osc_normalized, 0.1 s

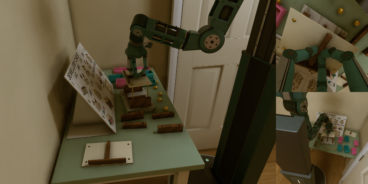R 414 -183 956, -1 1 -100, -4 100 1, 4, tips 0 -19 152, 6 3 148, -5 3 151. Base. Camera 592 627 1331, -19 -85 -49, -97 23 -1

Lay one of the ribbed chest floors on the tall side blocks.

[0.000, 0.000, -0.011, 0.000, 0.000, 0.000, 0.55, 0.000, 0.000, 0.000, 0.000, 0.000, 0.000, 0.000, 0.000, 0.000, 0.000, 0.000, 0.000]
